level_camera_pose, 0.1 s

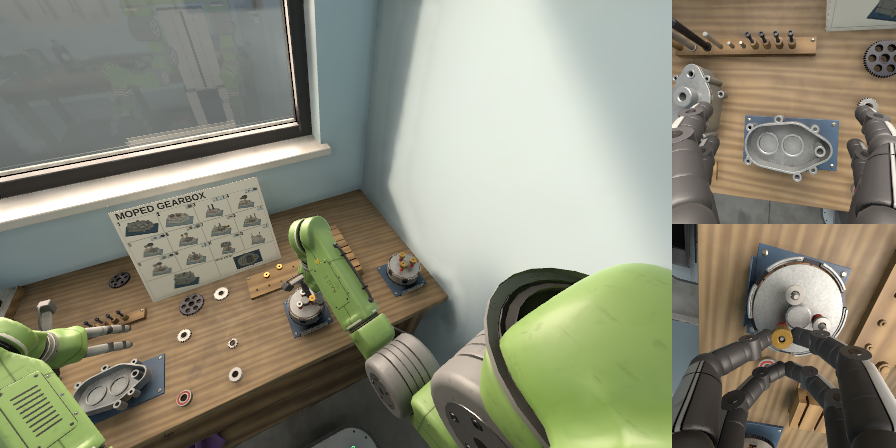R -54 672 371, 0 100 0, -63 1 77, 12, tips 18 -16 146, 18 13 146, -18 5 146, -18 -4 146. L -553 602 197, -29 91 30, 89 15 43, 126, tips 18 74 147, 18 -74 147, -18 -74 147, -18 74 147. Base. Camera 767, 0 72 70, 100 0 0
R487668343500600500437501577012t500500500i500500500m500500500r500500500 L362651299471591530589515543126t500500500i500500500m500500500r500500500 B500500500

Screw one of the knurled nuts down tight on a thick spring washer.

R487668343500600500441500581000t501524488i500466480m500468479r500532478 L362650299
